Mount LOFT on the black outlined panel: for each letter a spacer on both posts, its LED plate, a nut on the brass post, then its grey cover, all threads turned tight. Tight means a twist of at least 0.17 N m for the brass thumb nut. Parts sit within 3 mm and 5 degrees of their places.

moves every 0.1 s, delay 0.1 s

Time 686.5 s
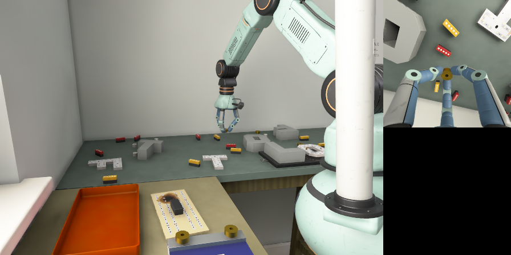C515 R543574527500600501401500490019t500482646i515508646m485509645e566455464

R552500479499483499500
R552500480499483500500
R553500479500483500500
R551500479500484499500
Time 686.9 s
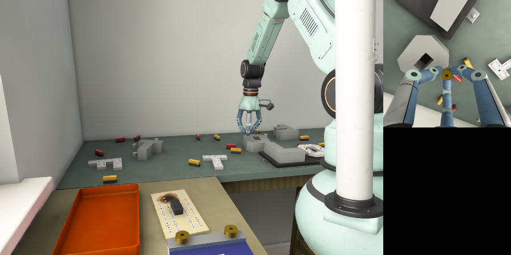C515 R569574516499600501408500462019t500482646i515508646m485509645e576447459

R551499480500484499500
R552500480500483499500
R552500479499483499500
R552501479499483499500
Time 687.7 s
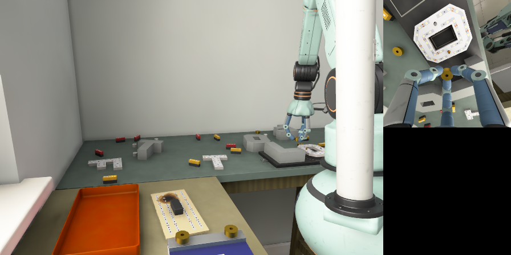C515 R609576500500600500433500426019t500483646i515508646m485509645e595441454

R515509495500494499500
R506507497
R502504499
hold
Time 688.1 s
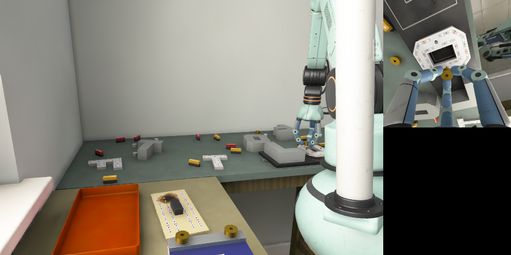C515 R613579498500600500437501422019t500483646i515508646m485509645e597442455

R500500500
Rt500513493i484492491
R500501500
R499503500
R499504500t500513493i483490490m517490490
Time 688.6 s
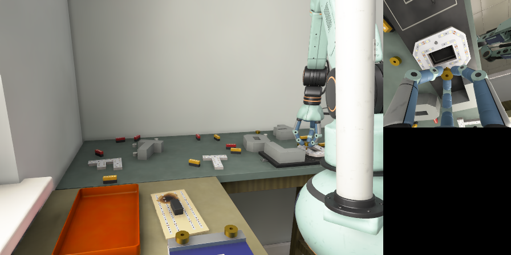C515 R613580498501600500437501422018t500483645i515508646m485509645e597442456

R500504500
R500505500i482490490m518490490
R500506500
R500505500
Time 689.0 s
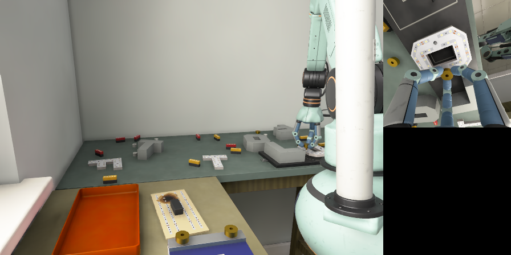C515 R613582498501600500437501422018t500483645i515508646m485509645e597443457

Rt500514493m517490490
hold
hold
R500501500500523501500t500512494i483492491m515491491
R500501500500546501500t500511495i484493492m514491493
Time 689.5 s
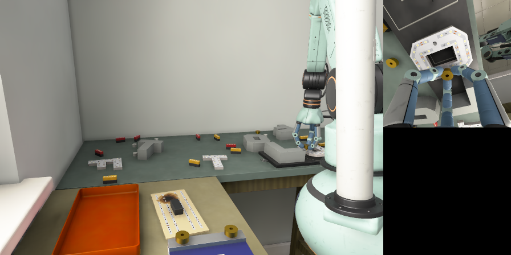C515 R613582498500600500434501425018t500483645i515508646m485509645e597443458

R500501500499555500500t500510495i485494492m513491493
R500501500499556500500t500510496i486494493m512492494
R500501500500556500500t500509496
R500501500500556500500m512492494
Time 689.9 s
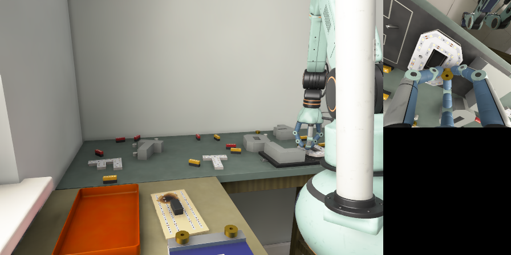C515 R613582498500600500400500496019t500483645i515508646m485509646e597444458

R500501500500557500500i487494494
R500501500500557500500m511492494
R500501500500557500500
R500501500500556500500t500509496
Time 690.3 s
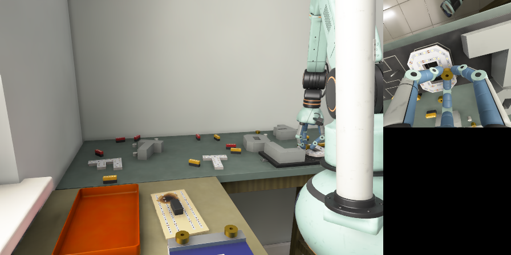C515 R613582498500600500430500571019t500483645i515508646m485509646e597444458

R500501500500557500500i487495494
R500501500500555500500
R500501500500556500500
R500501500500557500500
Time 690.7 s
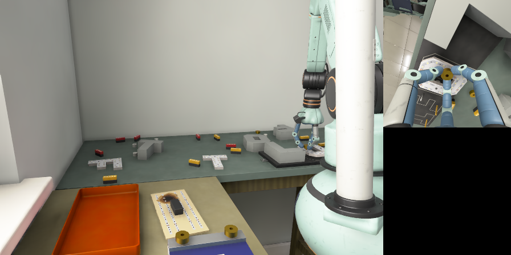C515 R613582498501600500505500600019t500483645i515509646m485509646e597444458

R500501500500557501500
R500501500500556501500
R500501500500556500500
R500501500500557500500
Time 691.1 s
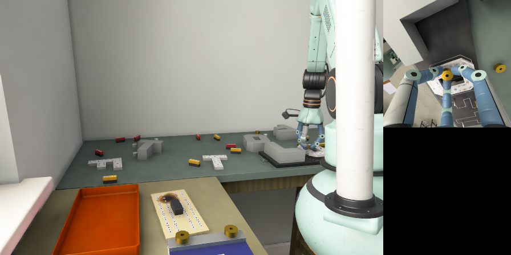C515 R613582498500600500578500562019t500483645i515509646m485509646e597444458

R500501500500556500500
R500501500500557500500
R500501500500556500500
R500501500500556500500
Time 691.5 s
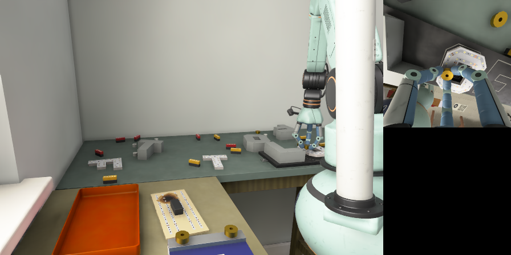C515 R613582498500600500599500484019t500483645i515509646m485509646e597444458

R500501500500557500500
R500501500500556500500
R500501500500556500500
R500501500500557500500
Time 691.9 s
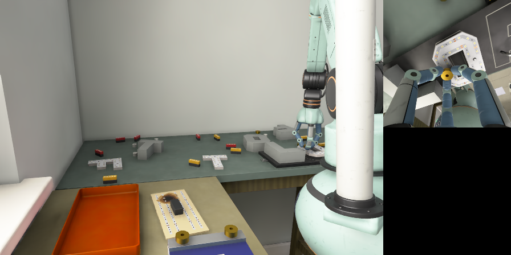C515 R613582498500600500554500416019t500483645i515509646m485509646e597444458

R500501500500556500500
R500501500500553500500
R500501500500532500500
R500501500500513500500t500508497i488494494m512493494
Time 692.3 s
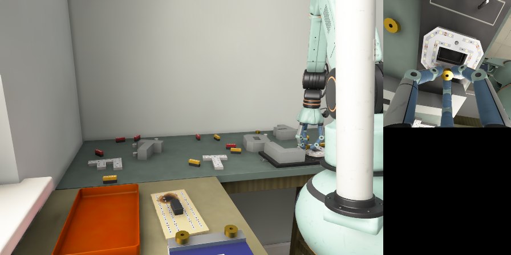C515 R613582498500600500481500402019t500483645i515509646m485509646e597444458

hold
hold
R500501500500495500500t500506497i490496495m509495495
R500501500500487500500t500502499i497499499m503498499
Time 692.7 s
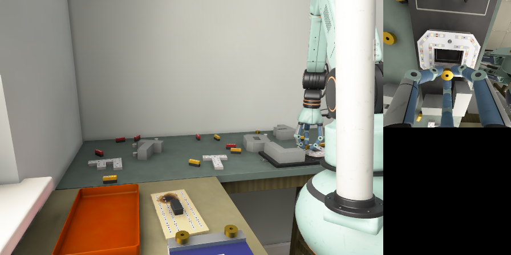C515 R613582498500600500477500403019t500482646i515508646m485509646e597444458

R500501500500469500500t500499500i501500500m499501500
R500501500500450500500t500497500i503501500m498502500
R500501500500441500500t500496500i504501500m497502500
R500500500500440500500
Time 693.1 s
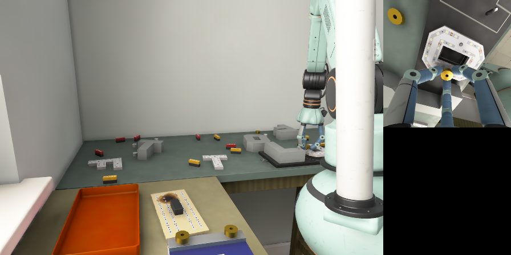C515 R613583498500600500531500405024t500480646i517510646m482510646e597444458

R500500500500439500500i503502500m498501500
R500500500500441500500t500498500m498501500
R500500500500440500500t500498501
R500500500500440500500
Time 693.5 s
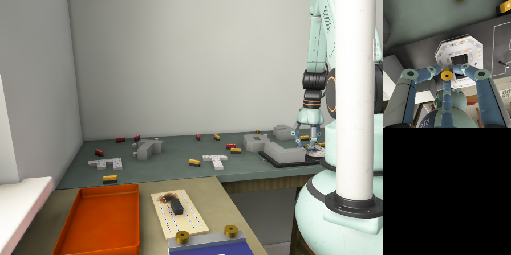C515 R613583498500600500594500465030t500477646i520512646m480511646e597444458

R500500500500440500500m499501501
R500500500500440500500
R500500500500440500500
R500500500500439500500
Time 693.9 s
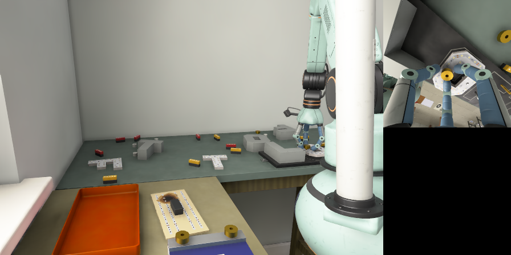C515 R613583498500600500580500560033t500476647i521512646m479512647e597444458

R500500500500439500500
R500500500500440500500
R500500500500441500500
R500500500500440500500
